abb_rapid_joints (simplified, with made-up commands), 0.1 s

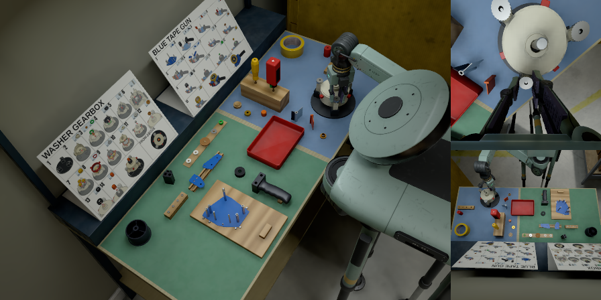R joints 120 108 -69 108 -66 103 41, 430 -378 102, 0 0 -100, -73 -68 0, 23. Torso joints 571. Base. Camera 39 728 1343, 40 -45 -80, -82 -56 -10
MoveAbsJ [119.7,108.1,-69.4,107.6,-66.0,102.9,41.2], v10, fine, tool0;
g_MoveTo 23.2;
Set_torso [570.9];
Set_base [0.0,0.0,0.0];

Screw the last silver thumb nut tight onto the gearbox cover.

MoveAbsJ [120.0,108.2,-69.5,107.9,-65.9,102.7,68.6], v20, fine, tool0;
g_MoveTo 13.6;
Set_base [0.0,-0.2,0.0];
